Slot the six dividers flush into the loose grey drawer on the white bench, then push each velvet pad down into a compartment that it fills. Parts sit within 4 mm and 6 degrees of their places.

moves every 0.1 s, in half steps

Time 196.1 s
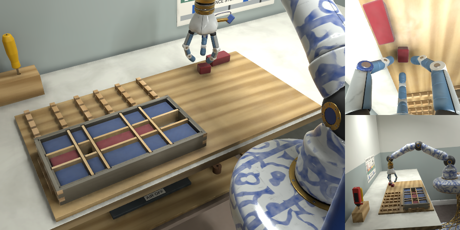C537 R524639512500600500480500402043t500470647i525515646m475514646e558549443

R498506500
R500514498
R500524498
R500528498
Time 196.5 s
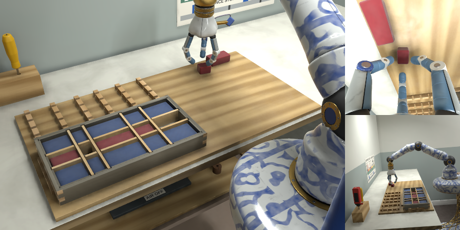C537 R524641511500600500480500402043t500470647i525515646m475514646e557550443

R500526500
R500522500t500503500i498499500m502499500
R500516500t500508500i493496500m507496500
R500510500t500501500i499499500m501499500
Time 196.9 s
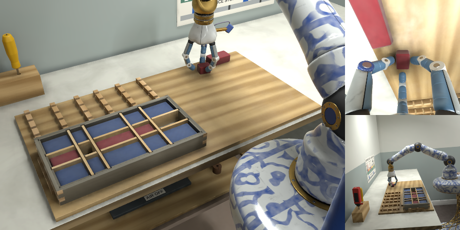C537 R524647511500600500480500402038t500473647i523514646m477513646e557552444

R500504500t500505499i494496498m506496498
Rt500499500i501500500m503499500
Rm503498500
Rm502499501
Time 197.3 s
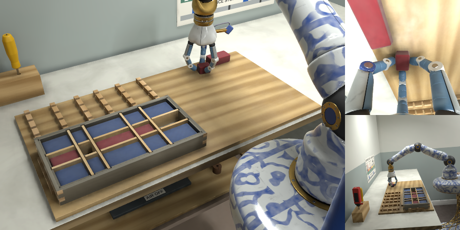C537 R524647511500600500480500402033t500474647i523513647m481510646e557552444

Rt500503499i497498499m501499499
Rt500507498i491495497m507496497
R500498500t500511496i486492494m511494494
R500484500t500511496i487491494m511494495
R500468500t500511496
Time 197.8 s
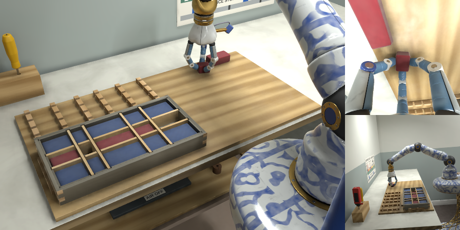C537 R524647511500600500480500402026t500476646i519513646m486508644e557552444

R499446496t500507498i493492497m503498499
R492432488498502500500
R469438459498506500500
R446454432500512500500t500509497i491491496m505497498
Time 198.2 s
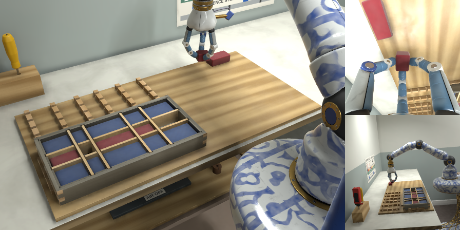C537 R521634507500600500477500403026t500476646i520513646m486508644e557544439

R434474413500522500500t500508497i492491496m505498498e468446447
R431490407498532500500t500509496i491490495m506497497e462456445
R429498406498538500500t500510496i490489494m507496497e464464448
R429498406498540500500t500511495i489489493m507496496e463470450
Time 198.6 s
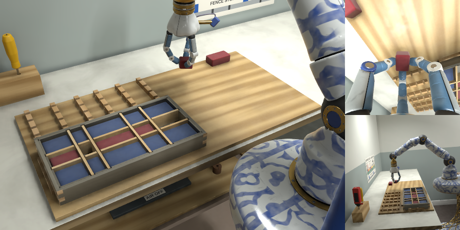C537 R507630487500600501456501410026t500477646i520512646m486508644e550533427

R428498404498540500500t500511496
R430500404498542500500i489489494
R429500406498542500500m506496497
R429498406498542502500
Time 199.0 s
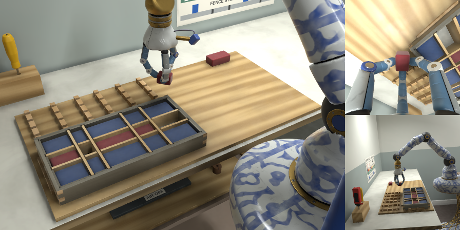C537 R493630468500600500433500426025t500477646i520512646m487508644e542528416

R427500406498540502500
R430500404498540500500
R430500404500542500500
R429498406500542500500
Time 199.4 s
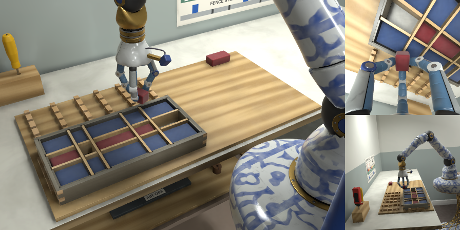C537 R476630444500600500411500454025t500476646i520512646m487508644e534527405

R429498406498540500500
R429500406498540500500i490488494
R431502409500540500500
R436504414500536500500
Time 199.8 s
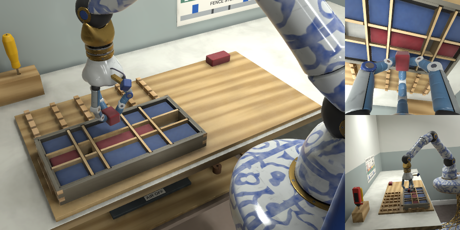C537 R461630423501600500401501483025t500476646i520512646m487508644e526529395

R448508426500528502500
R458514443500518502500
R473518464498510502500
R486518481t500510496i491489495m503498499
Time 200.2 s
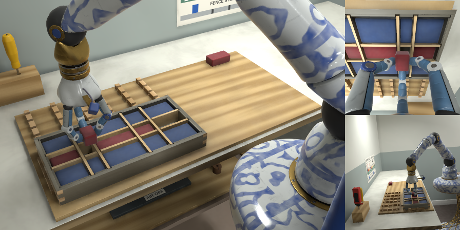C537 R452633410500600500400500499025t500476646i520511646m487507644e520533389

R495510493t500508497i493491496m500499500
hold
Rt500509497
Rt500509496
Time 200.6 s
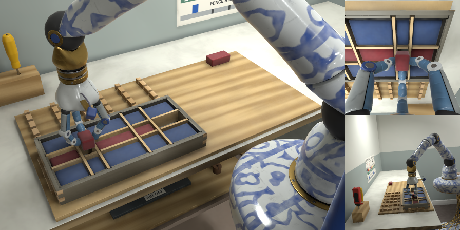C537 R451635409500600499400500499026t500476647i520512646m486508645e519533389

R500500500
R500504500502498500500
R498508500
R498512498502498498500
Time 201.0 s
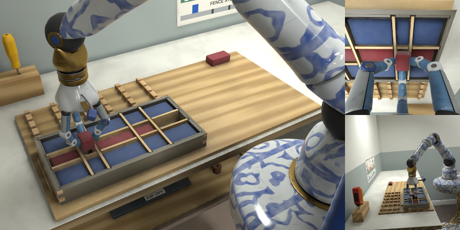C537 R451636409500600500400500498026t500476646i520512646m486508645e519534389

R500514500t500507497i494493497
R502510500500500500500t500502499i498498499m501500500
R502508500t500499500i501500500m499500500
R500508500t500499500i501500500m499501500
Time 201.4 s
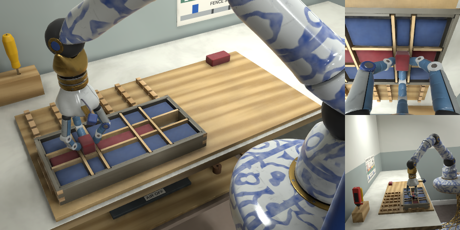C537 R451638409500600500400500498028t500475646i521512646m486508645e518535389

R500508500t500498500i502500500m498501500
Rt500498500i502501500m497502500
R500502500t500496500i504502500m496502500
Ri503502500
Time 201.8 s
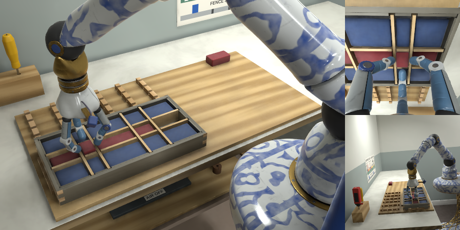C537 R451639409500600500400500498034t500472646i524513646m483510645e517535389

Rt500499500i502501500m493504501
R502496500
R502488500t500500501m494504501e502494492
R502480498496500499500t500499500m497502501
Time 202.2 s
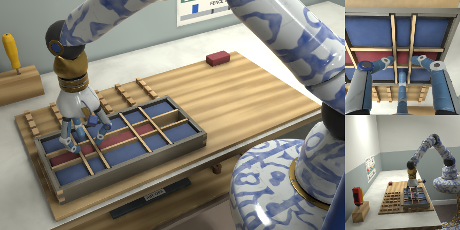C537 R451638409500600500400500498041t500471647i525515647m477513646e518535389

R507482485485500493500
R515488475475500485500m499501501
R518496471469500482500
R516504471469500483500
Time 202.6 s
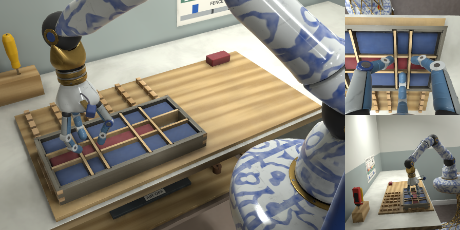C537 R454635404510598485400509497043t500470646i525514647m475515647e517537393

R512514482480500490500
R505518493491500496500
R503512496
hold
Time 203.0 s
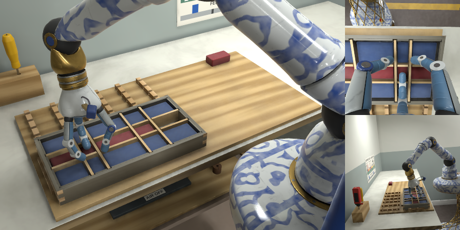C537 R456638401514596475401514496043t500470646i525514647m474515647e515540396

hold
hold
R500496500
R500492500500500498500
R500486500
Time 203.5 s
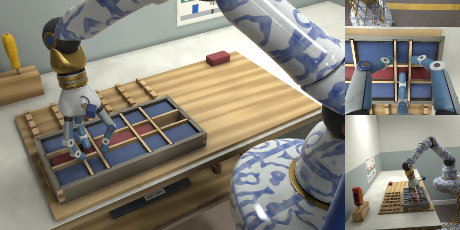C537 R456638401514596475401514496043t500470646i525514647m474515647e515540395

R500486500
R503494496
R505504493
R503510495
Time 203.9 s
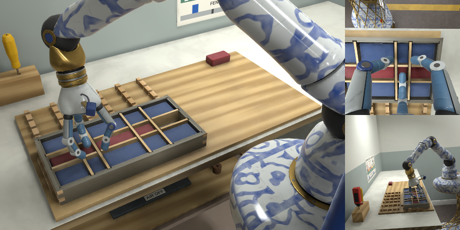C537 R456636400515596476401515496043t500470646i525514647m474515647e516539395

R502514498
R502514500498500498500
R500510500
R500504500500500500500
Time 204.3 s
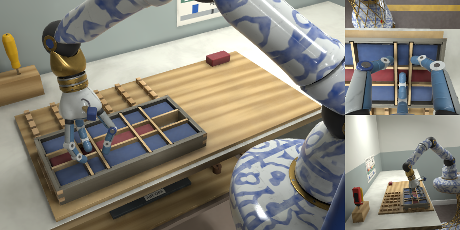C537 R456639400516595475401516496043t500470646i525514647m474515647e515541395

hold
hold
R500500500
R500498500t500497500i503502500m497501500
R502484500t500492500i508505500m492504500
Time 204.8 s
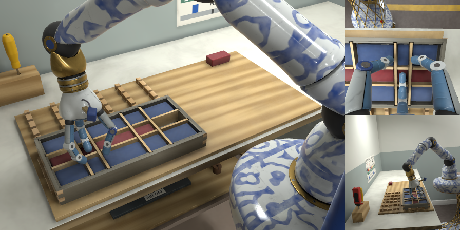C537 R457639400516596475401515496046t500468646i527515647m473515647e515540395

R505470507500502500500t500487500i512507500m488507500
R519464526502508498500t500484500i515509500m485509500
R535466548505516497500t500482500i516509500m484509500
R550476567507528495500t500485500i514508500m486508500
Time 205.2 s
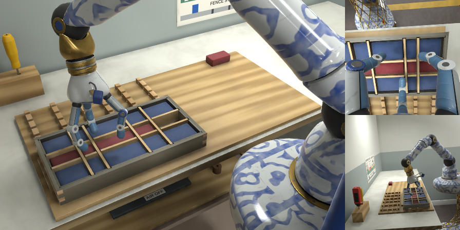C537 R462632407515596476402516506085t500449647i543525647m457525647e519536396

R558488579508540491500
R559496581511552488500
R559498581515562487500
R561500582515566489500
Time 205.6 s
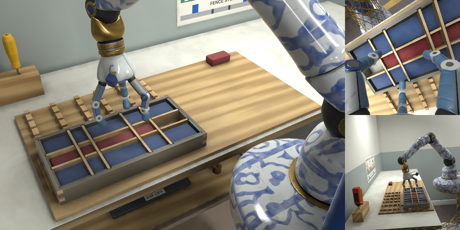C537 R475631426513597479415521547099t500443647i550529647m450529647e525531400

R561498582515566489500
R561500582515566489500e511496506
R560500579514566491500
R559498581514564491500
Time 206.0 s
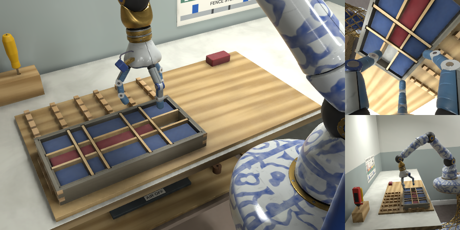C537 R488631444510598483451520585099t500443647i550529647m450529647e529530402

R561498584512566492500
R561500582512566492500
R561500580512566492500
R561500580511566494500
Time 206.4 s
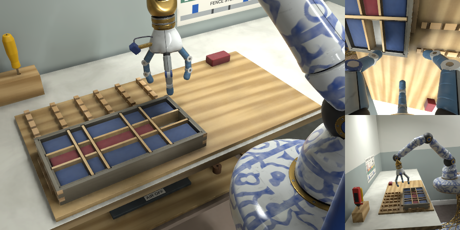C537 R501631463508599487501513599099t500443647i550529647m450529647e531531408

R561500582511566494500
R561500582511566494500
R559500581511566496500
R561500582511568498500
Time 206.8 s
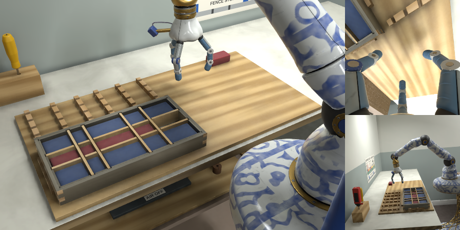C537 R513631481505599491550505586099t500443647i550529647m450529647e532535415

R561500582511568498500
R561500582511566498500
R560500579510566500500
R561500580510566502500
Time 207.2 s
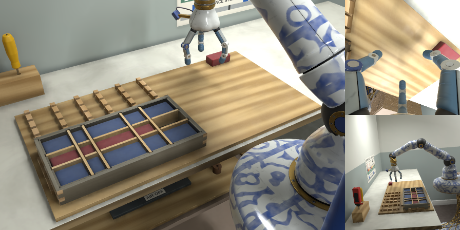C537 R525631497503600495583500555099t500443647i550529647m450529647e535542425

R561500582508566502500e517544548
R559506581508558502500
R558512577506548501500
R552520568504536501500
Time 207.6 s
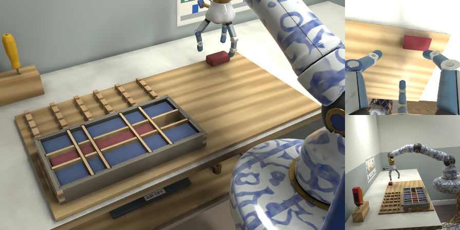C537 R539632517501600499600499510099t500443647i550529647m450529647e540553437

R538530553504524501500
R522532531504512501500
R509526514
R503514505
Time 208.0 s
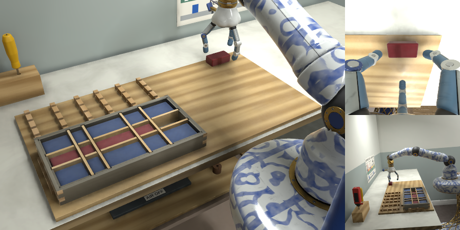C537 R543638524500600500600500501099t500443647i550529647m450529647e545561444

hold
hold
hold
hold
R498506498498500502500
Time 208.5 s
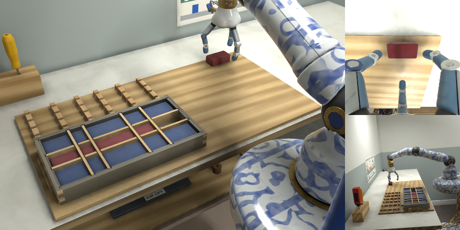C537 R543639524500600500600500502099t500443647i550529647m450529647e545561444

R498514498
R500522500
R500526498
R500524498
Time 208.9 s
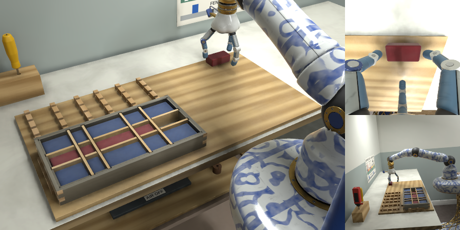C537 R543644523500600499600500502099t500443647i550529647m450529647e545563445

R500520500t500504500i498499500m502499500
R500514500t500506500i493496500m507496500
R500510500t500506500i491495500m509495500
Rt500503500i496498500m504498500
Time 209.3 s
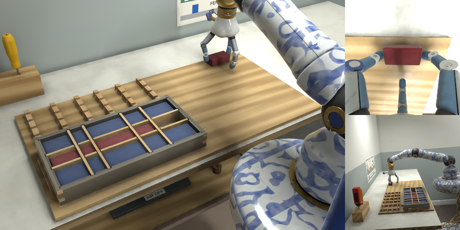C537 R543647524500600499600500502087t500447647i545527647m457525647e545565445

Rt500496500i501500500m504498500
Rt500501500i495496500m504498499
Rt500506500i489493499m510494499
Rt500513499i483490497m514492497
Ri486490498m512493498
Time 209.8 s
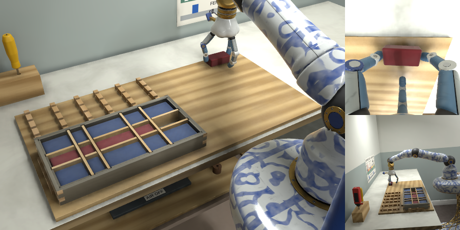C537 R543647523500600499600500502081t500447647i542526647m463521646e545565445

R500498500t500516499i486487498m510494498
R500484500t500514499i489485498m505497499
R500466500t500511499i493486498m500500501
R499444494t500508499i495487499m495503501
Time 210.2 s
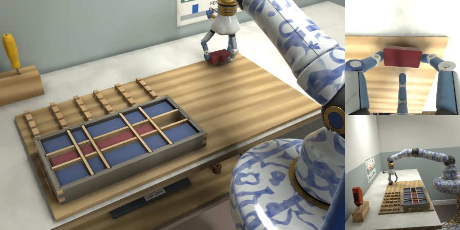C537 R543643523500600499600500502070t500449647i539528646m474515644e545563445

R493430484t500506500i497488500m493504502
R477438453t500505500i498491500m493504502
R461454419t500505500m494503501
R453474397t500508500i492490499m500500499
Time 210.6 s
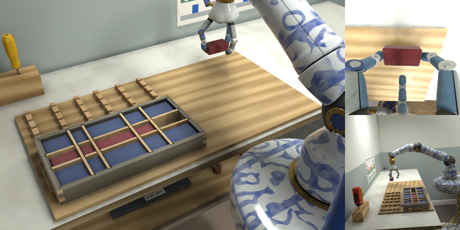C537 R540632516499600500600501502077t500448647i542526647m467519646e540549435

R451490390t500512499i487487497m507496498e451434411
R449498390498502498500t500515498i484485496m510494497e459444412
R447498389e470446414
R449498388t500513499i488485498m503499500e480450416
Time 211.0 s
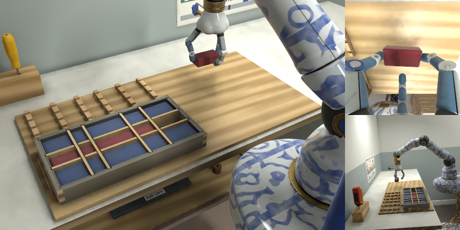C537 R528630489500600500600500501070t500449647i540527646m474515644e532535415

R449500388t500509499i493486498m496502501e486456416
R449500390t500507499i496488499m493504502e494462419
R449498390t500505500i497490500m492504502e500466420
R449498390t500505500i497492500m493504502e503470423
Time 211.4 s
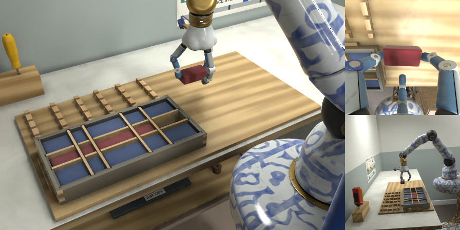C537 R519630467500600500600500501074t500448646i542526646m470517645e531525396

R449500390t500507500i494491500m498502501e509472426
R450502392t500510499i488488498m504498499e512476431
R453502399t500514499i484486497m509495498e510482439
R460506414i484486496m509495497e508488453
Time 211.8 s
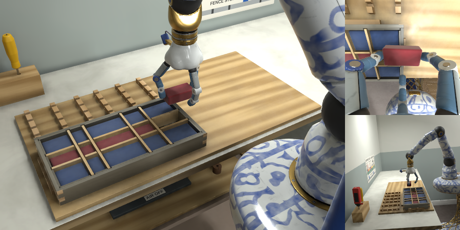C537 R508630443500600500600500501076t500448646i542526647m469518646e534520381

R469514432i487486497m504497499e503496466
R480518457498500502500t500510499i492486498m498501500e496502481
R490518478t500508499i496488499m494503501e491504492
R496512491t500506500i497490500m492504502e494502499
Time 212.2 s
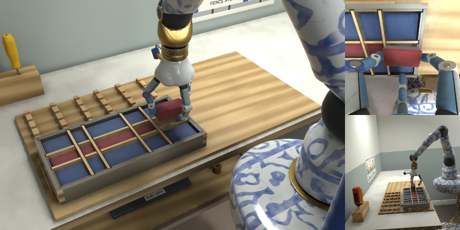C537 R503633430500600499600500501073t500448647i541527646m472516644e533520375

Rt500505500i497492500m493504502e498500502
Rt500506500i494491499m497502501
Rt500510499i489488498m503499499
R500500500t500514499i484486497m509495498
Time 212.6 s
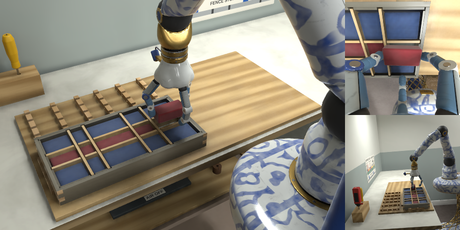C537 R502634429500600499600500501077t500448647i542526647m467519646e533520376

R502504502500498500500t500515499i484485497m509495498
R504508503500496502500t500514499i486485497m505497499
R502514500t500510499i491486498m499501500
R502516500t500507500i495490499m497502501
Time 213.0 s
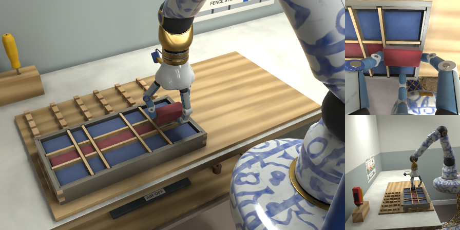C537 R503636429499600499600501503070t500449647i540527647m474515644e532520377

R500514500t500502500i498497500m499501500
R500510500t500499500i500501500m501499500
R500510500i501501500m500500499
R500510500t500499500i501501500m499500500
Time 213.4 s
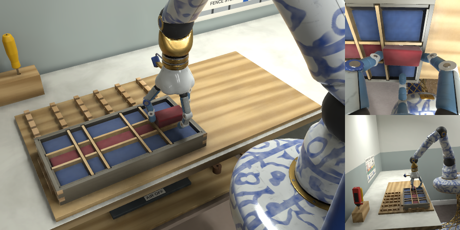C537 R503639429499600499600501503074t500447647i541529647m473515644e531521378

Rt500498500i502501500m498501500
Rt500494500i505502500m493504501
Rt500491500i510503500m484509502
Rt500494500i507501500m480511502
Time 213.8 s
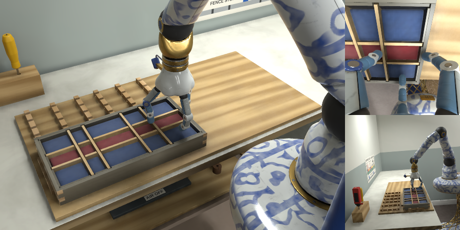C537 R503639429499600499600501503081t500443647i545530647m469518645e530522378

Rt500499500i503499500m484509501
Rt500503500i500498500
R497498505t500504500
R490494518504500501500m498501500
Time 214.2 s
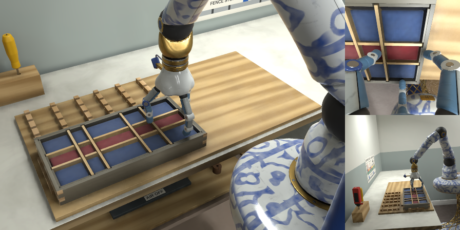C537 R502639430499600499600501502099t500441647i550530647m451528646e530522378

R482492531507500504500i500499500m499501500
R473492544511500504500
R467494551513500507500
R467494553513500507500
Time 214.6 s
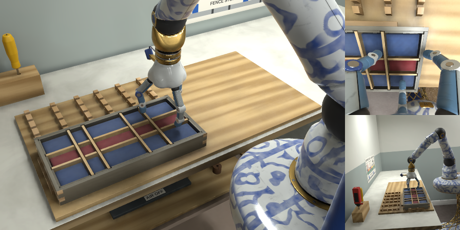C537 R496638439495600506600504503099t500442647i550529647m451528646e527524380

R473500544511500506500
R482514529507500504500
R491520515
R497510505502500502500
